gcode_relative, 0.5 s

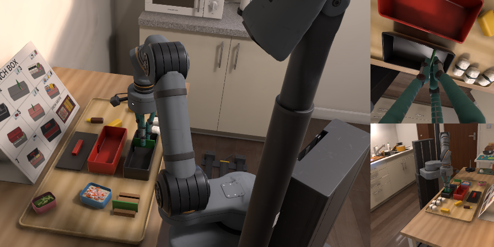R 482 -69 881, 0 0 -100, 100 9 0, 9. Base. Camera -215 601 1672, 50 -63 -59, -75 -66 7

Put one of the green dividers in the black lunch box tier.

G91 G1 X0.3 Y0.3 Z-19.7 A0.1 B0.1 C0.0 S23.7
